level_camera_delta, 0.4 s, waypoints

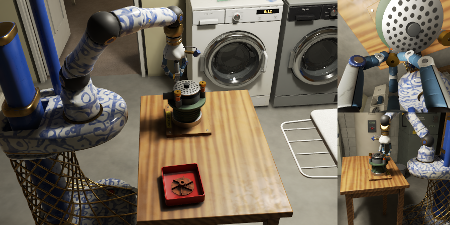R -7 790 1275, 1 100 0, -78 1 -63, 20, tips 0 -20 146, 15 8 146, -15 8 146. Base. Camera 1784, -3 61 79, 100 4 0

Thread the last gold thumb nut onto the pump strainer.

R500506500500500500485t500515492i485488490m515489491 B500500500
